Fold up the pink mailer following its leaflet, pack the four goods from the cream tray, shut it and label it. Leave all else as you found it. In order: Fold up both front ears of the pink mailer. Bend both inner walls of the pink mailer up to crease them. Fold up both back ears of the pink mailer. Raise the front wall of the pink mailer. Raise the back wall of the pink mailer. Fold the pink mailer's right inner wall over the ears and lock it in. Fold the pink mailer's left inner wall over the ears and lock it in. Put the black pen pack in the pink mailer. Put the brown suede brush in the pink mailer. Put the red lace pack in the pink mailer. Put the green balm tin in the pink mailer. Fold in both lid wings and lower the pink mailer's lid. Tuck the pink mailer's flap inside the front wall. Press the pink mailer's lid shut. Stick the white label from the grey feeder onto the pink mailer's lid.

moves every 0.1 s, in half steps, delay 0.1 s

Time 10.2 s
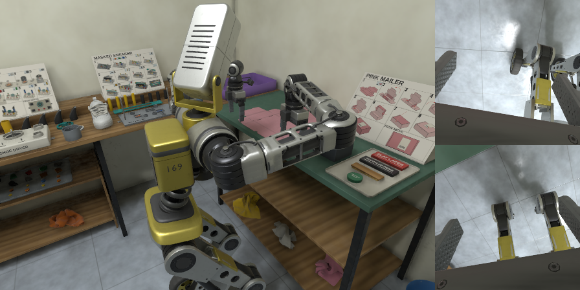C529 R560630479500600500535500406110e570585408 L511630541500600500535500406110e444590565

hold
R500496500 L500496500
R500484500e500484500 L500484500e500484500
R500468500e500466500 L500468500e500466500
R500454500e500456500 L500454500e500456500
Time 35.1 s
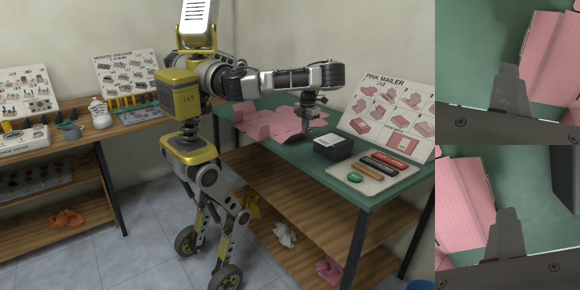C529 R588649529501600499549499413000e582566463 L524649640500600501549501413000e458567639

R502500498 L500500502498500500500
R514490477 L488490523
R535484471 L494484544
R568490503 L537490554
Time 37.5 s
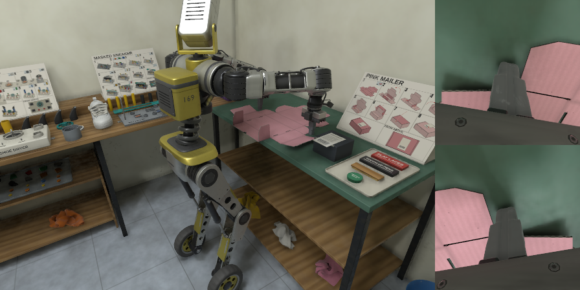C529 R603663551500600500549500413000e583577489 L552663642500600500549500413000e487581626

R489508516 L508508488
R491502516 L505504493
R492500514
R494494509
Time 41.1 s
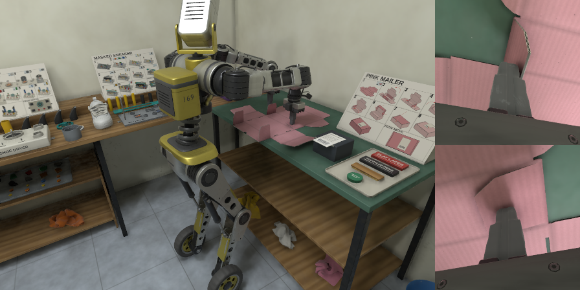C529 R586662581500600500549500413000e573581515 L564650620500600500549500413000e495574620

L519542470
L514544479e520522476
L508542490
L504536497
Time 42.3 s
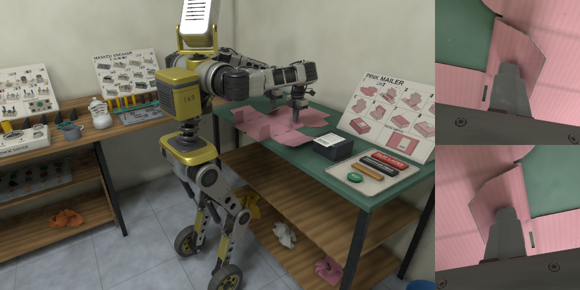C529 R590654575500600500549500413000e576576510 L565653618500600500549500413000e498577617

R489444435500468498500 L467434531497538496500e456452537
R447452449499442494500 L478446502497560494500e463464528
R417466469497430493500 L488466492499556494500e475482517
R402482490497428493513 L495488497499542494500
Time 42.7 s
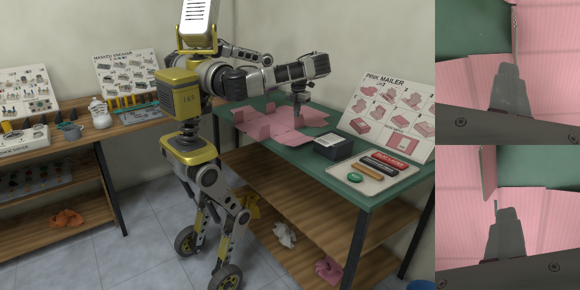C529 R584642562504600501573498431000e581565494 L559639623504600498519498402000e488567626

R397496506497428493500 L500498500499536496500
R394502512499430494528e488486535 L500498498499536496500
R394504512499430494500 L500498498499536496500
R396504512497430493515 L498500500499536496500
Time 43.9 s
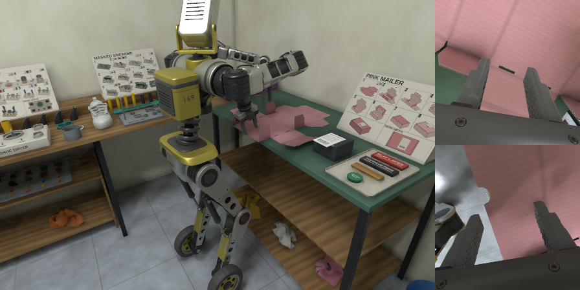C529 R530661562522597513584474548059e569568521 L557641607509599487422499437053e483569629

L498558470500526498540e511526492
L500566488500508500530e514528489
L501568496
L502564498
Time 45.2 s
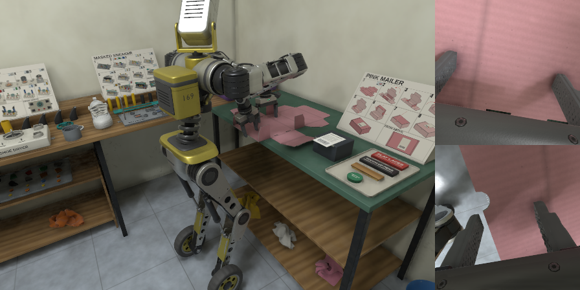C529 R531664563522597513584474548059e569571522 L557663601509599485413500451110e488583625

R518498511
R518492511
R516486511
R514478510
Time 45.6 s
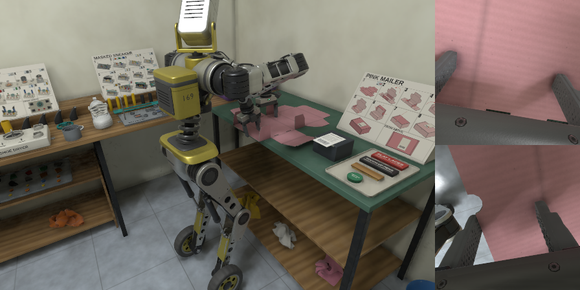C529 R533663564521597512584476548061e569570521 L557663601509599485413500450110e488583625

R514472511500502500500
R519466513499502504500
R523460516499500506500
R530458521495500507500
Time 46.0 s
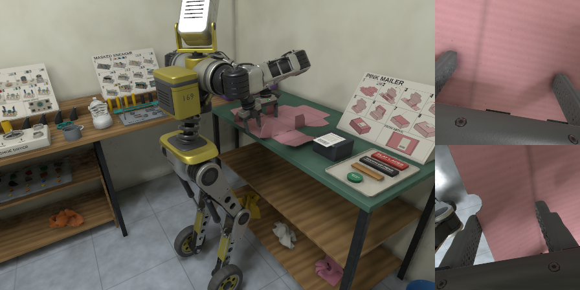C529 R534658564519598510585479549061e571567518 L557663601509599485413500450110e488583625

R537460525494502511500
R544466528494502513500
R549474531494502513500
R548486529494502513500e506500489
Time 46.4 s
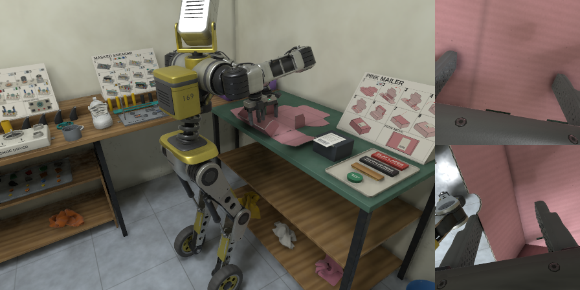C529 R540649567509599505586490550060e574563513 L558663601509599485413500450110e488583625

R544498526494500513500
R537520523495500507500
R532542518498502500524
R523556512
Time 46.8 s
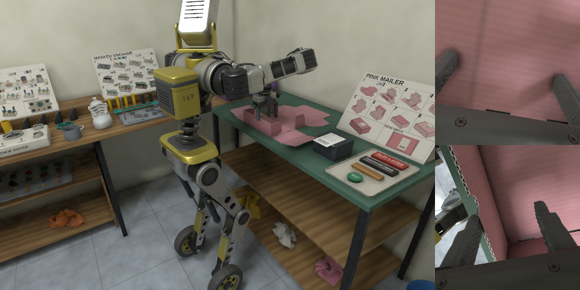C529 R548649573500600500587501550060e575565512 L558663601509599485413500450110e488583625

R518558509502500500531
R511552506
R507544505
R503536504
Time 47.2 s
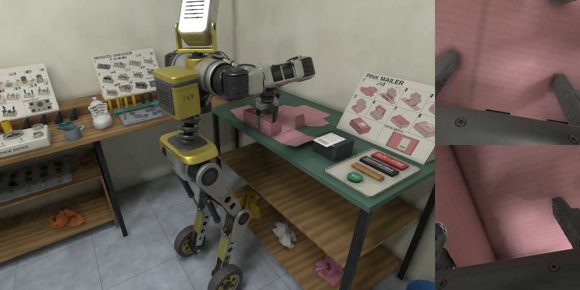C529 R551660574499600500587501550097e574573514 L558663601509599485413500450110e488583625

R502532502e495510507
R504524501
hold
hold
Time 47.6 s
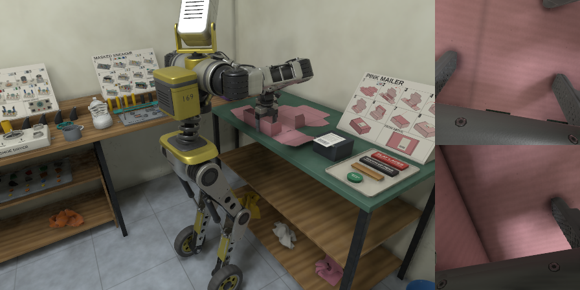C529 R551664575502600502587498549095e573574515 L558663601509599485413500450110e488583625

L503496514507502505500
L513468534514502510500
L539460556518500507500e536468475
L547476566516500507500
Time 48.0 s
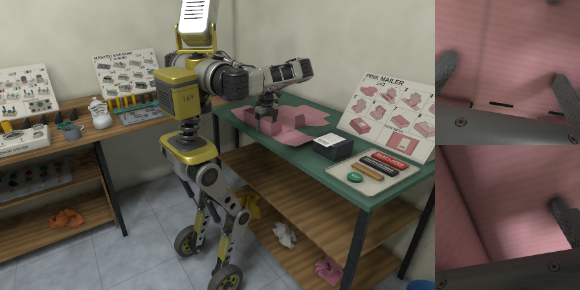C529 R551664575502600502587497549095e573574515 L558660605505599490413499451110e490581624

R500522498497500505500 L527492576511500506500
L498500576507500505500
L484502546
L483502509
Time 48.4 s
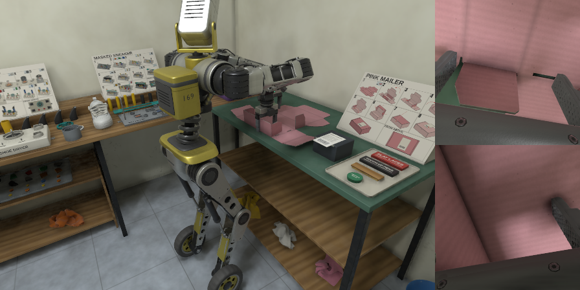C529 R551664575502600501587497549096e573574515 L563656620500600499413500450110e495580620

L485502495
L486502492
L486500490
L486494490
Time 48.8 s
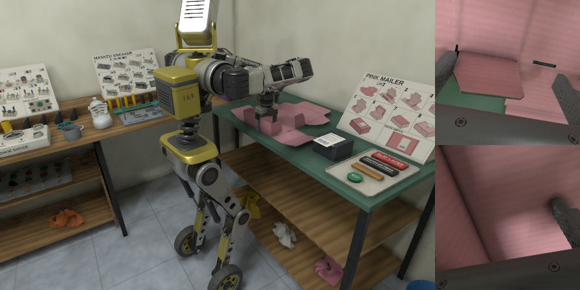C529 R551664575502600501587497550096e573574515 L560656621501600500413501450110e491578623

L484486491
L481484487
L479480486
L475476485
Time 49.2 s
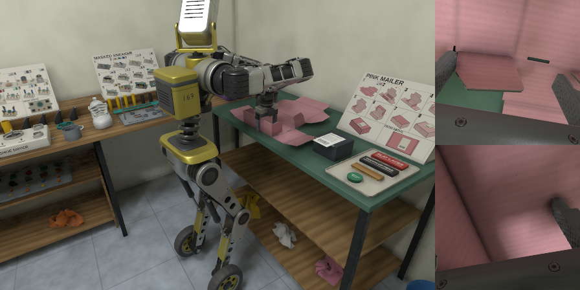C529 R551664575502600502587497550095e573574515 L558652620502600501413502450110e489576625

L470476481e479474516
L468478482e478474514
L463488479
L463496479
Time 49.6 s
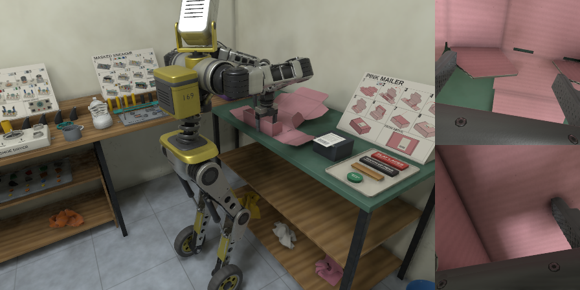C529 R551664575502600502587497550095e573574515 L553645617502600501413502450110e484570629

L466500480
L468504484497500505485
L473508485
L475512485497500505475
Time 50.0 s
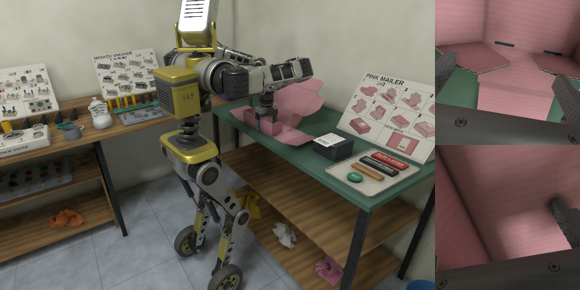C529 R551664575502600502587497550095e573574515 L547643613502600501413503451105e479568632

L477518486
L479522488497500505482
L484532489
L490536490499500504500
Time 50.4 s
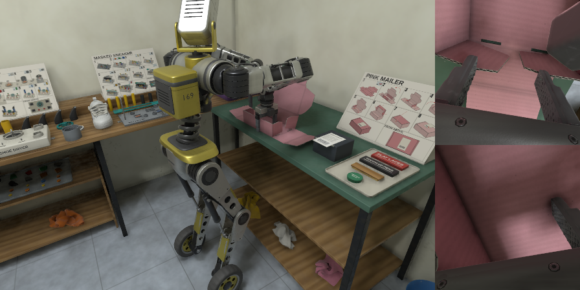C529 R551664575502600502587497550095e573574515 L542644610502600501413502451062e476568633

L495534495
hold
L496532499
hold
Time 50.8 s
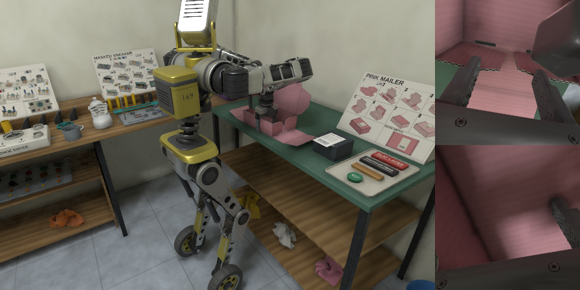C529 R551664575502600502587497550095e573574515 L541645609502600502413503451060e476568633

R499516496
R497488494
R494450491
R497408494
R503390493498504502500
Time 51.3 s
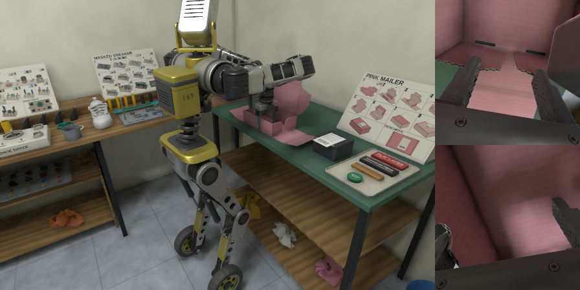C529 R551656573501600501587499549096e574571514 L541645609502600502413502451060e476568633

R523404473498520502500
R545432450498540502477e520450435
R566468430498560500500 Le506506497
R578496418498574500460
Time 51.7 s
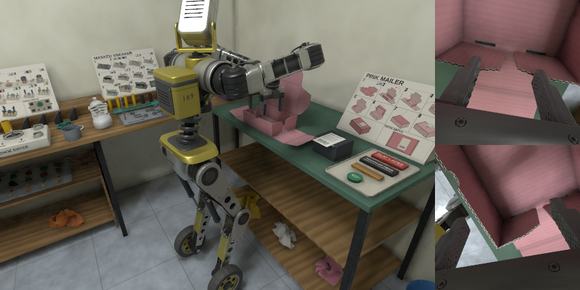C529 R557637565500600501595499530077e578559503 L541645609502600501413502451060e476569633

R583512411500578502463
R581518411500578502460
R574528410498578500464e506506407
R568538407498578500500e500508414
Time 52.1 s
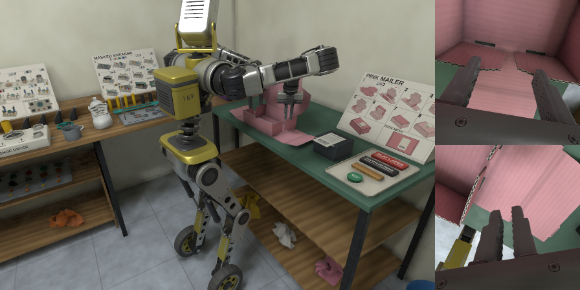C529 R575640545500600501596500471000e582558481 L541645609502600501413502451060e477567633

R563542406498578500500
R560546411498576500500e494540414
R553556427498564500500
R543564447498548500500
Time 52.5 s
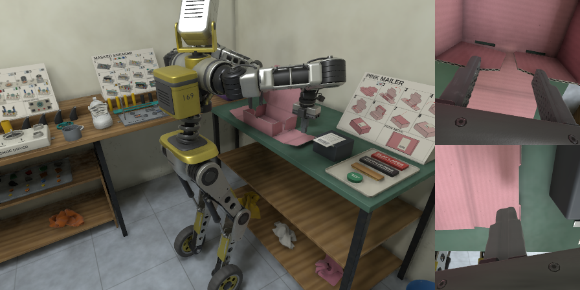C529 R588649525500600500563500423000e582563462 L541645609502600501413502451060e477567633

R524566477500526500500
R510562500500508500500
R505538507
R503512506
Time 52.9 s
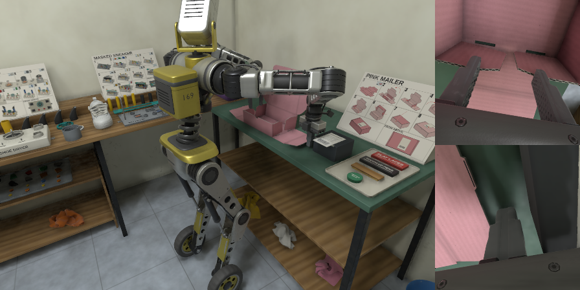C529 R592662520500600500549500413000e582570459 L541645609502600501413502451060e477567633

hold
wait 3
R503504504
R503504506
hold
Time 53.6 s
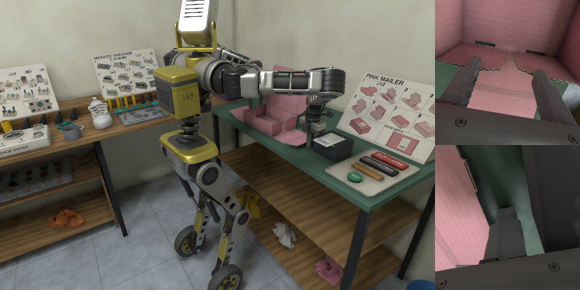C529 R592663521500600500550500413000e582571460 L541645609502600501413502451060e477567633

hold
hold
R512504518500496500500
R519502533500492500500
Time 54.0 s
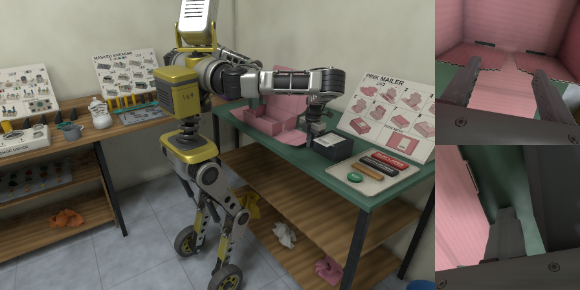C529 R593663521500600500550500413000e582571460 L541645609502600501413502451060e477567633

R510488533
R496474523498496500500e503482514 Le504514497
R489464527e501476514
R486462531504500501500
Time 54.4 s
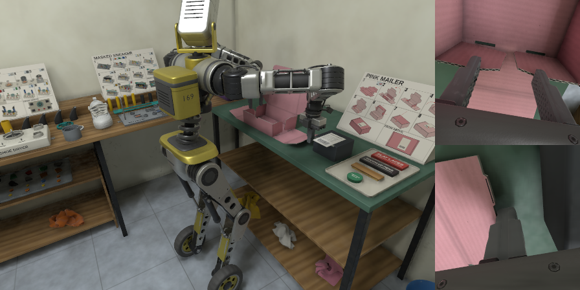C529 R594659526500600499554499416000e583570465 L541645609502600502413502451060e477567633

R483460536521500514500
R481460536539500525510
R484466532553500533500
R484474532560500537536e482532430
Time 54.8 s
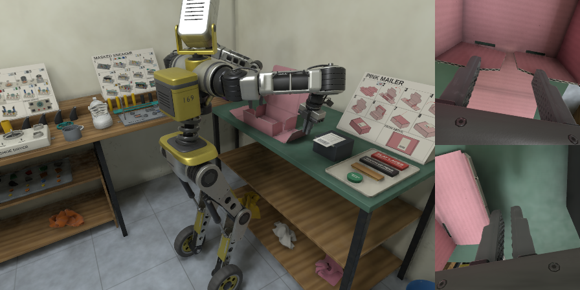C529 R590649533488597519553523418009e582568460 L541645609502600501413502450060e477567633

R479486539561502539500
R473494550556502536532
R467496559539500525500
R462494568521500512500 L496532501497500505496
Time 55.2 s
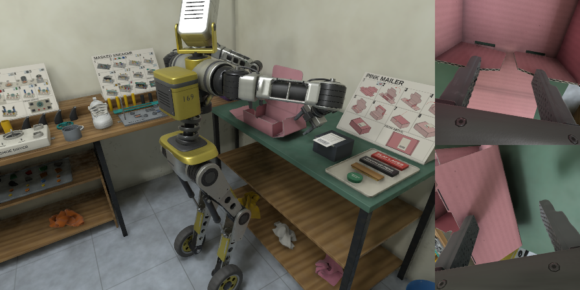C529 R584646542464574556539567437070e578577449 L541645609502600501413502451060e477567633

R462500568509500504500
R465508562e512502540 L496528501496500503497
R468508555496500499500e513492548 Le500518500
R469506551489500494500e515482554 L496526501498500502496
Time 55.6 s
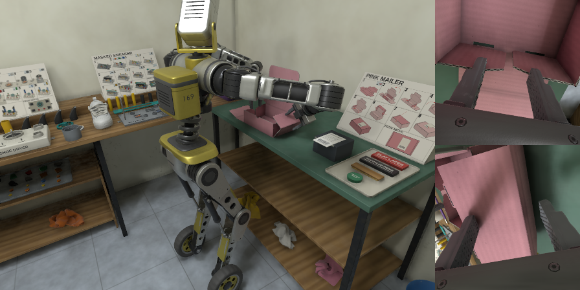C529 R576646556462569561537572442070e580581456 L541646609501600501413502451048e477567633

R472506546476500480500e518448570
R479504539463502464492e514416595
R494510523454504452500e502406614
R510518510451506444485e490426616
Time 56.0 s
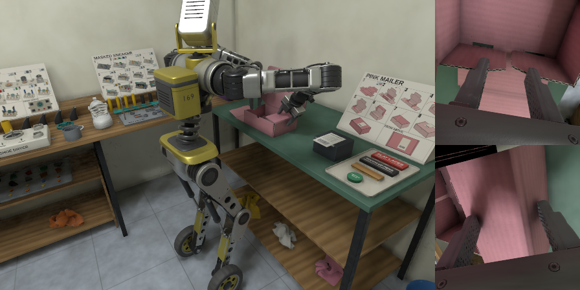C529 R570647565478587545549550428063e584570472 L541647609501600500413501451042e477568633

R520524506452510442500e483466611
R524526510460514442493e476488608
R526534507483510454500e483510570
R526540507504504469492e498532521
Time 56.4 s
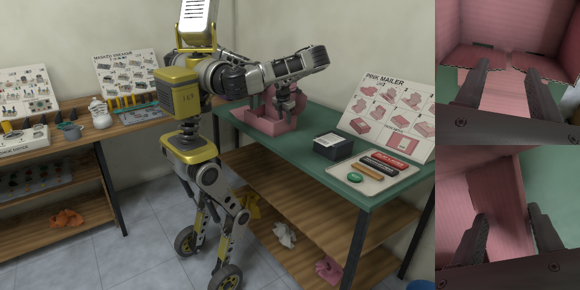C529 R574651566520597516554502416046e580560497 L541647609501600500413501451042e477568633

R523546504512502479500e506550499
R519544504511500484493e507556493
R513532502506500489500e505542493
R506520499504500497500e503520493
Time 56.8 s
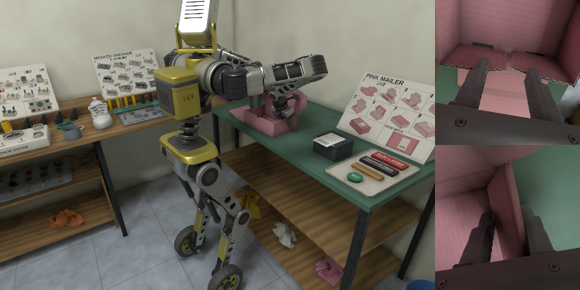C529 R578659567535591522554500416032e580568499 L541647609501600500413501451042e477568633

R507512495502500502497
R510508490498502500485
R510504488498502500500
R509502492500500500490
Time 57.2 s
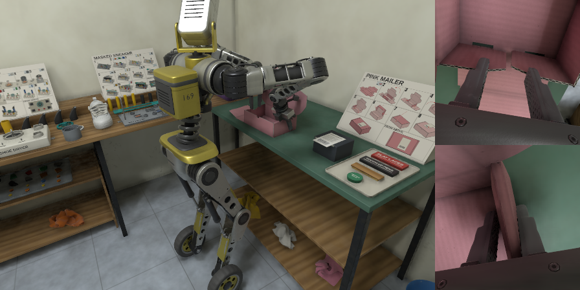C529 R579660566536590523553500415021e581570498 L541647609501600500413501451042e477568633

R507502493498500500490
R506502497498500500491
R506506497
R504512499
